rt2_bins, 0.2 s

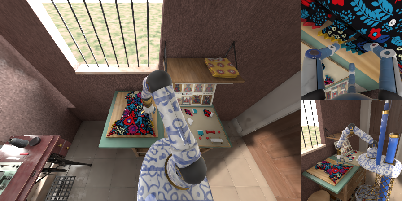R 463 156 54, -4 -12 -99, 97 22 -7, 69, tips 0 -43 147, 37 21 147, -36 21 147. Base. Head 0 52. Camera 16 151 829, 62 0 -78, 0 -100 0

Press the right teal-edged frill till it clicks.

0 128 128 123 128 128 128 131 128 128 128 128 128 128 128 128 128 128 128 128 128 128
